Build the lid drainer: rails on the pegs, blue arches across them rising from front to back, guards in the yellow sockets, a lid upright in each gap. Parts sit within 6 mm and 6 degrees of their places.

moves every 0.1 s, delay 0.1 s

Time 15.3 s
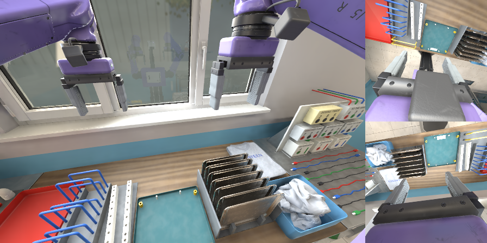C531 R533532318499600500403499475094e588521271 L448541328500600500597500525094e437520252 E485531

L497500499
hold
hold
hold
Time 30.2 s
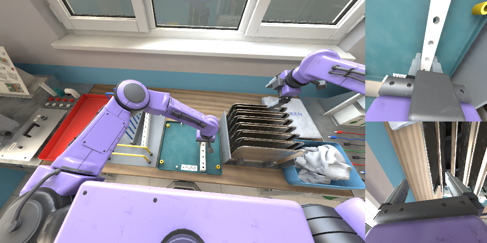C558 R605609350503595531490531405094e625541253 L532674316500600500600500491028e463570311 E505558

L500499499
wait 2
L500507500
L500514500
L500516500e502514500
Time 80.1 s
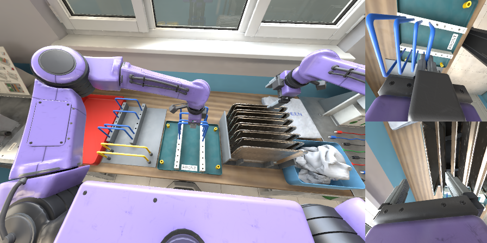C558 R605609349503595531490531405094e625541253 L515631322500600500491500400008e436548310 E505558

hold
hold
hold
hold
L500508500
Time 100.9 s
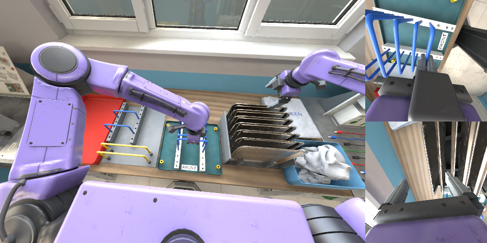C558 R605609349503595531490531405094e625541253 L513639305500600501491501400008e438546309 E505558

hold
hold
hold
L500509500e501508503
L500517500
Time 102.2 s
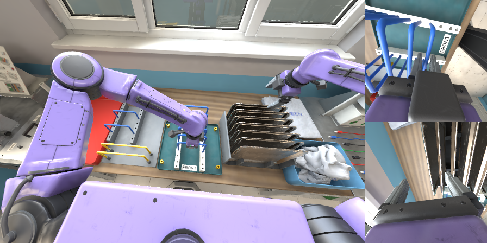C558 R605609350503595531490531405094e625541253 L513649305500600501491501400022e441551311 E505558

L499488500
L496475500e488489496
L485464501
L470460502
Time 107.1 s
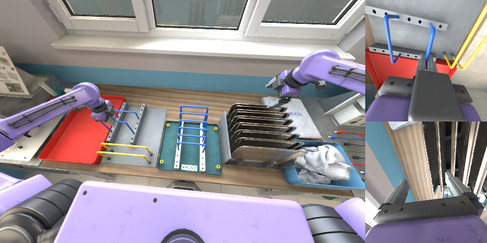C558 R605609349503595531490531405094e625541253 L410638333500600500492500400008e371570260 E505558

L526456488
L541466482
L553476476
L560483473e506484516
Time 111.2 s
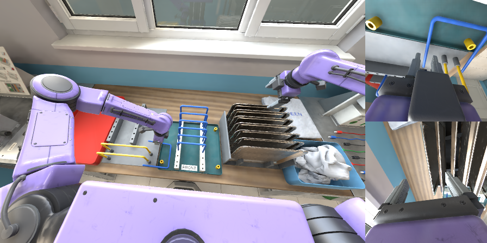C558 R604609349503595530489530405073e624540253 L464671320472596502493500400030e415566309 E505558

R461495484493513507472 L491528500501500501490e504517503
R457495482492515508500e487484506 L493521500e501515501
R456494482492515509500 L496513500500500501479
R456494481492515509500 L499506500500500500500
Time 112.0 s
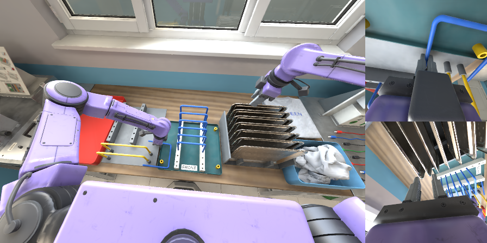C558 R578605339494599515457511411030e614529258 L462679320471596503493501400008e415570310 E505558

R455494482491515509500e486489506 L499501500
R455493482491515509500e487490505 L499491499
R455493482491515509500 L499479500
R454493482491515509500 L500464500
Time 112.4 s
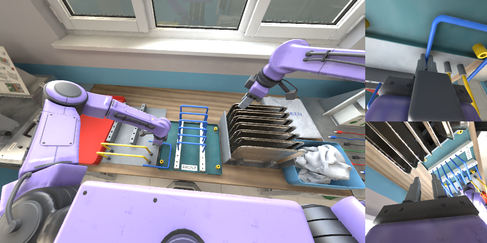C558 R563603333486599507442498419030e610525259 L461678320471596503493501400008e415569310 E505558

R455493482492515509500 L501456501e488473492
R455493481492515509500 L503459500500499495500
R455493482492515509500 L504468500500498489500
R455493483491515509500 L505476501500498484500
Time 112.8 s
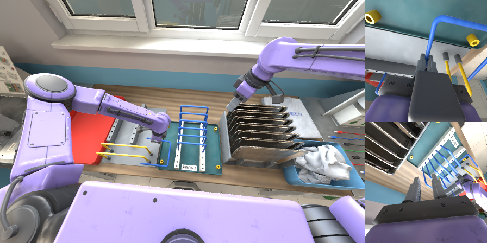C558 R547601327476597501429483432030e605521260 L462665320475597503494501400008e409561306 E505558

R454493483491514508500 L506481502500498480500
R454493483491514508500 L507482502500498479500
R454493482492515509500e488494504 L508481502500498478500
R455492482492515509500e489495504 L508480502500498478500
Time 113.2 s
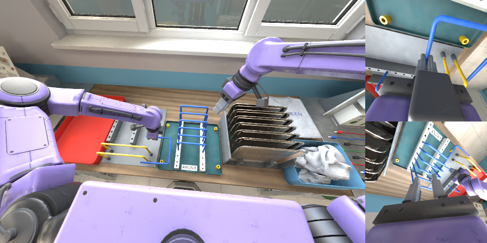C558 R535599322469595496422472445030e600519261 L464659321494600502496502400008e397561298 E505558

R455492483492515509500e489495504 L508479502500498477500
R455493483491515509500 L508478502500498477500
R454493483491515509500 L507478502500498477500
R454493483492515509500 L507478501500498478500
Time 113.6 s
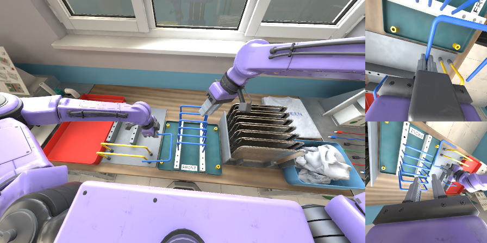C558 R520597317459591494417460461030e596517263 L466653321518598502499503400008e385565288 E505558

R456492483492515509500 L508477502500497478500
R460493485492515508500 L508476502500497478500
R465494487492515508500 L508476502500498477500
R472496491493513508500 L507476502500498477500
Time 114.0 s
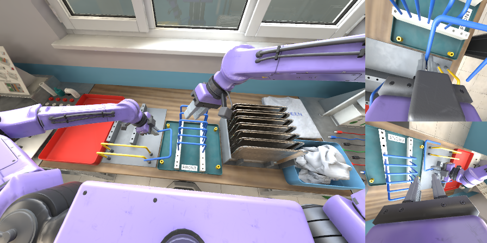C558 R506594312450586494416450480030e591515264 L469645322541591503502503400008e378568278 E505558

R477499493494511507500 L507476502500498477500
R478503494496507505500 L507475503500497478500
R477507493 L507474503500497478500
R476511493 L506475503500498478500
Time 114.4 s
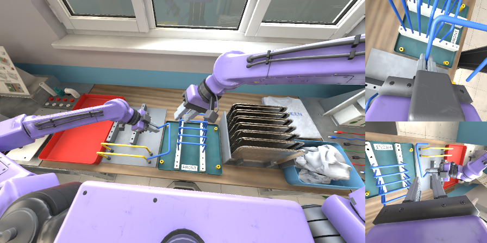C558 R498594309443582495418443493030e588514265 L471638322562578504505502400008e373572269 E505558

R477515494 L505476502500498478500
R479517496 L504479502500498481500
R483518497500500500500 L504483502501498485500
R489513498 L503489502
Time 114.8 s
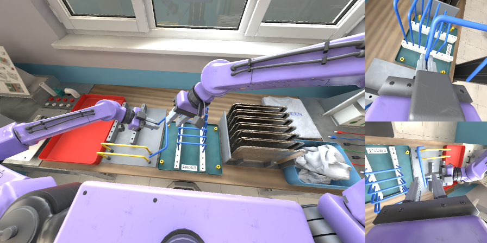C558 R491599307443582495418443493030e583515269 L473630323578562506508500400008e372574263 E505558

hold
R498503500 L501497500500500498500
hold
hold
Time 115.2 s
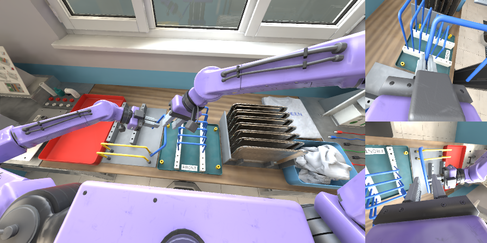C558 R489602307443582495418443493030e581515270 L473628324582557507509500400008e371574262 E505558

hold
R495509499
R489518498500500499500
R485525498501500498500
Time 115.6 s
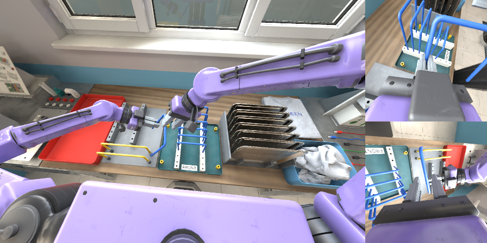C558 R487604307443582495418443493030e579515272 L473628324582557507509500400008e371574262 E505558

R484525498501501498490
R487519499
R492511499
hold
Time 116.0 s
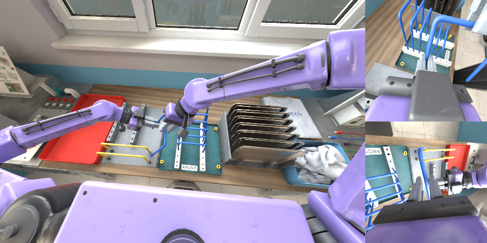C558 R483611307445583496417445493020e574516275 L473628323582557507508500400008e372574262 E505558

hold
hold
R500500500500500500480
hold
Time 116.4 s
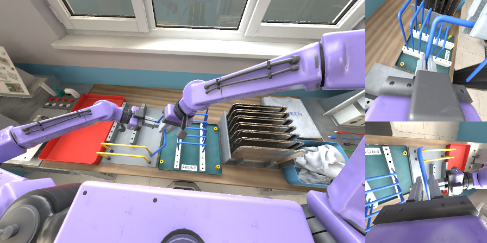C558 R483611307445583496417444493008e573517275 L473628323582557507508500400008e371574262 E505558

hold
hold
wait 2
L500500500500500500522
hold
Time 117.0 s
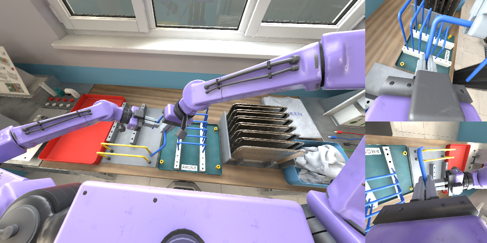C558 R483611307445583496417444493008e573517275 L473628323582557507508500400013e371574262 E505558

hold
hold
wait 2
L495497499
L486490498
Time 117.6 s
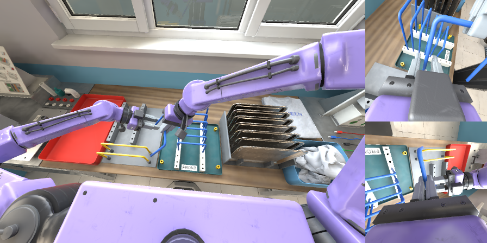C558 R483611307445583496417445494008e573517275 L473628323582557507508500400030e371574262 E505558

R501500499501498499500 L475484500
R503501498502494498500 L465480503500500501500
R506502496504489497500 L461484508500501505500
R509503495505484495500 L464491512500502511500
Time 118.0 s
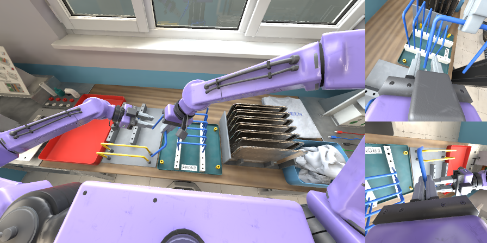C558 R484611306446584495417446488008e573517276 L464623324581558507509501400030e369576255 E505558

R512504494506480494500 L467498518499503516500
R514504494507478493500 L468502522499503519500
R515504494507478492500 L466504526500503520500
R514504494508477492500 L465505527500503520500
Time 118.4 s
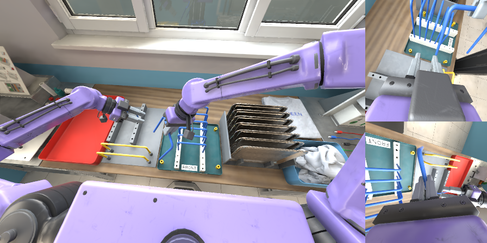C558 R487613304454588490418454466008e573517275 L453623330569572504505501400030e370574257 E505558

R514504493508477492500 L464505527500504520500
R514504493508477492500 L464505527500503520500
R515504494507477492500e499501500 L464504527500503521500
R515504495507477492500e499501501 L464504527501503521500
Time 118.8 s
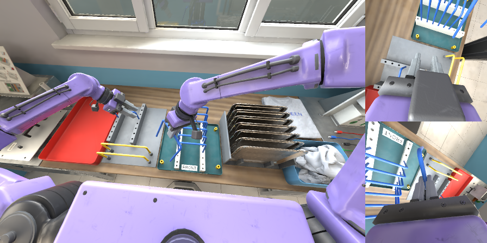C558 R492614302465593487426465442008e572516275 L442624339552585502501502400030e372570265 E505558

R514504495507477492500 L464504527500503521500e509492523
R514504495508477492500 L463503527500503520500
R514504494508477492500 L463503527500503520500
R514504495508477492500 L463503527500504520500
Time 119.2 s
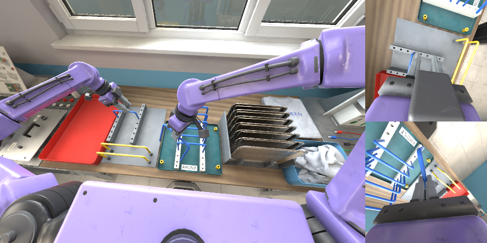C558 R496615301477597488441476423008e571516275 L430625348532595500497502400030e375568272 E505558

R514504495507477492500 L465504526500504520500
R514504495507477492500 L469504523500503521500
R513504496507477492500 L473506520501503519500
R513503497508478493500 L477508516501503517500
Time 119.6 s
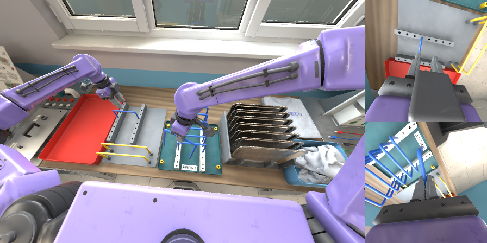C558 R501617299489599491461487409008e570515274 L419627355511599499493500400030e379564279 E505558

R511503497508478493500 L480514514501502512500
R511504498507478493500 L483520512
R514511497506481493500 L488527510
R521522496504486495500 L492532507
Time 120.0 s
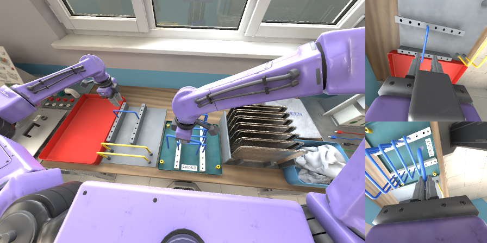C558 R504618298498600498484497401008e568514273 L413632360501600500491500400030e382565283 E505558

R525533495503492497500e501504506 L496533503e502512505
R523538496 L498531501
R517538497 L500524500
R509536498 L500516500
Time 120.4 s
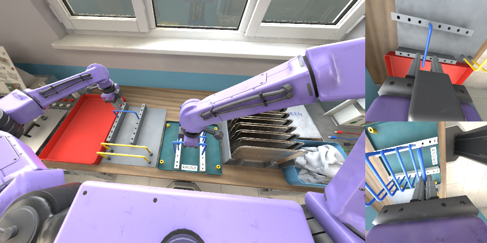C558 R511629297500600500491500400008e567516275 L412642360500600500491500400030e382568284 E505558

R504530499
R501522499
R500515500
R500510499
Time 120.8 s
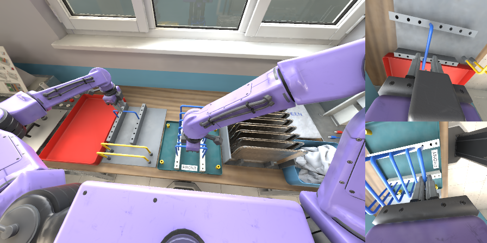C558 R512638297500600500491500400008e563518278 L413645360501600500491500400030e383568285 E505558

R501507500
R501505500
R500503500
hold
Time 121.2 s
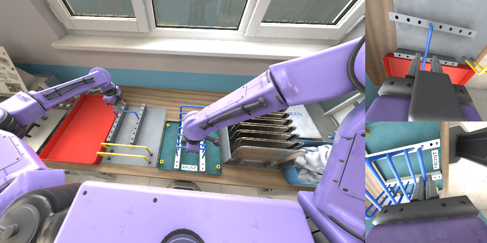C558 R512640297500600500490500400008e562519279 L412644360500600500491500400030e382568285 E505558

hold
hold
R501502500
R502503501499500500500
R503505501
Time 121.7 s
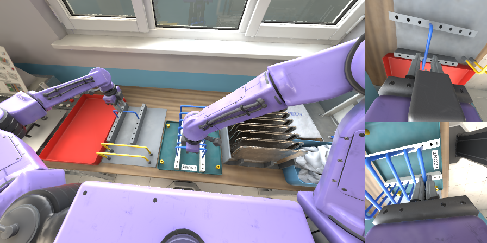C558 R513640297500600500490500400008e561519280 L412644360500600500491500400030e382568285 E505558

R502506501
R502508500
R501509500
R500507499
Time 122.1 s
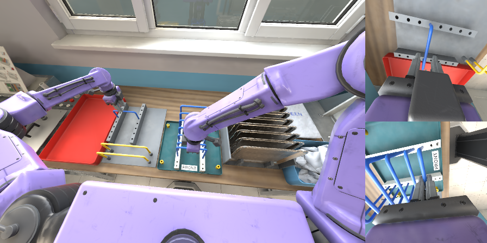C558 R513643297500600499490499400008e561521281 L412644360500600500491500400030e382568285 E505558

R500504500
hold
hold
hold
R500508500 L501511500
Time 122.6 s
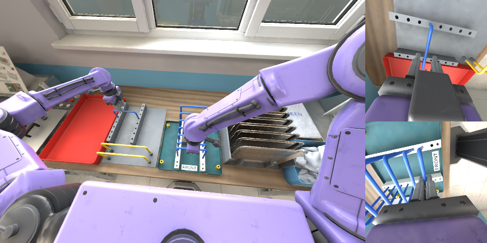C558 R513644297500600499490499400008e560521281 L412644360500600500491500400030e382568285 E505558

R500517500 L501522500
R500523500 L501531500
R500523500 L500531501500500500490
R500518500 L500523500
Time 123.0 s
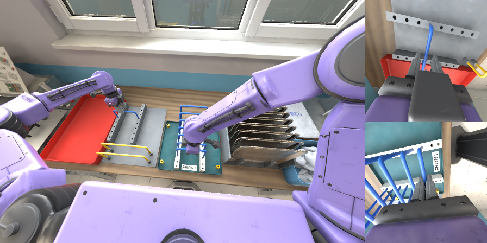C558 R513649297500600499490499400008e556524284 L413651361500600500491500400030e384570286 E505558

R500512499 L500514500
hold
hold
hold
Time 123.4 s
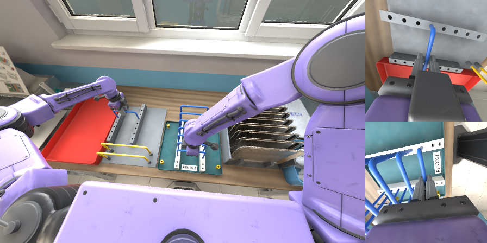C558 R513652297500600500490500400008e553525285 L412656361500600500491500400020e384571287 E505558

R500502500500500500510 L500500500500500500480
L500500500
hold
hold
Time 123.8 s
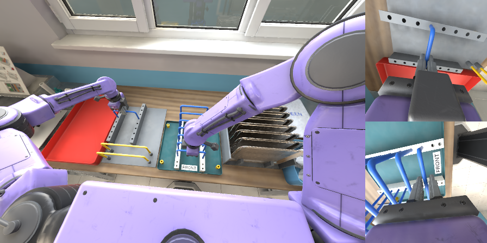C558 R513653297500600500490500400018e553525284 L413656360500600500491500400008e384571287 E505558

hold
hold
R500498500 L500498500
R500489500 L500488500
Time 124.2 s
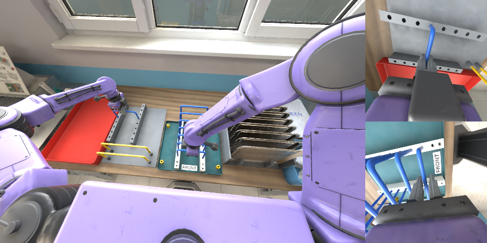C558 R513653297500600500490500400018e553525284 L413656360500600500491500400008e384571287 E505558

R500476500 L501475500
R501460500e531484487 L501460500e495491493
R501449500 L501450499
R505441502 L506445499
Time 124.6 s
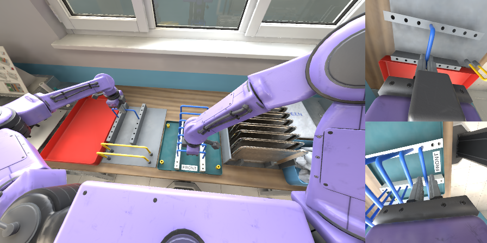C558 R513645297500600500490500400018e561521280 L413648360501600500491500400008e383569285 E505558

R510440504500500500510 L514444499
R521444510 L530451497
R532451517502500500500 L546458496
R545463525504500499500 L559465495e516483516
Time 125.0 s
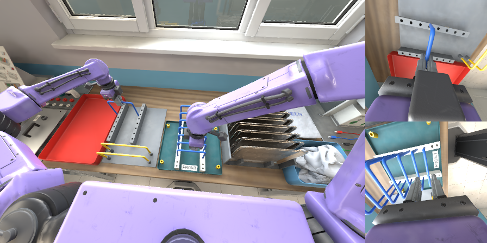C558 R517626299500600500490500400028e576515272 L418631360501600500491501400008e384563285 E505558

R554475530506500499500 L566470493e520484520
R560484533506500499500 L568474487e520484518
R562489535506500499500 L566478480e518485515
R564491535506500499500 L557484465
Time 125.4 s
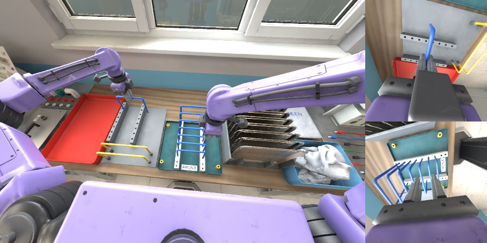C558 R533618308500600506490506401028e591515264 L438621357500600500491500400008e389558290 E505558

R564492535507500498500e542513482 L548490451
R564492535507500498500 L539495439
R564492535507500498500 L533498433
R564493536507500499500 L531500431
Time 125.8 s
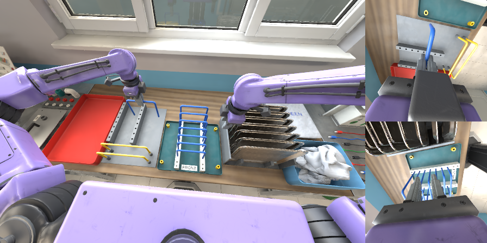C558 R553615319501599513491513401028e604520258 L454618343500600501491501400008e389554289 E505558

R565493536507500499500 L530500431e495493491
R565493536507500499500 L530500431e500493495
R565493536506500498500 L530500430e502491497
R565492536506500498500 L530500430e507488501
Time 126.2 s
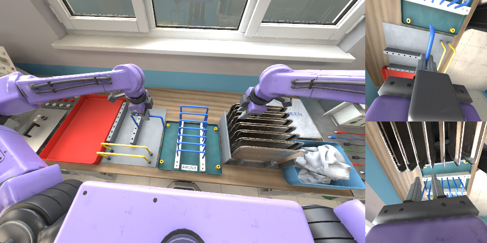C558 R573613331501598520491520402028e614526254 L464618321500600501491501400008e388552286 E505558

R565492536507501498500 L531501431e513484506
R563492535507501498500 L536503436e525480515
R560493533506500499500 L543506443e540477525
R552495528505500499500 L553511458e557478535
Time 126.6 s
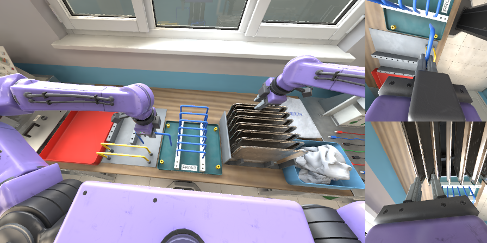C558 R593610342502596527491527404028e620532252 L474618300500600501491501400008e395545290 E505558

R541497522504500499500 L563516472e572482540
R526498514 L569519483e581490540
L571521489e583497534
L565521492e574505527
